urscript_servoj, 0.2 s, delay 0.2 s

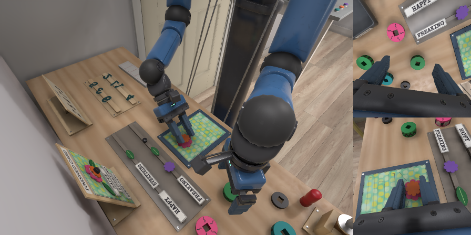R joints -29 -1 91 41 -66 116, 400 110 43, 7 72 -69, 99 -11 -1, 33. L joints 13 11 103 0 -113 123, 481 310 119, 1 0 -100, -69 -73 0, 94. Torso joints 715. Camera 709 342 556, -50 -44 -74, -68 73 3
servoj([-0.5004, -0.0226, 1.5914, 0.7087, -1.1488, 2.0209]) # right
rq_move(166) # right
servoj([0.2319, 0.1882, 1.7906, 0.0015, -1.9717, 2.1545]) # left
rq_move(0) # left
set_torso([0.715])

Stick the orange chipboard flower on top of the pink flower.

servoj([-0.5018, -0.0162, 1.5607, 0.7176, -1.1359, 1.9976]) # right
rq_move(179) # right
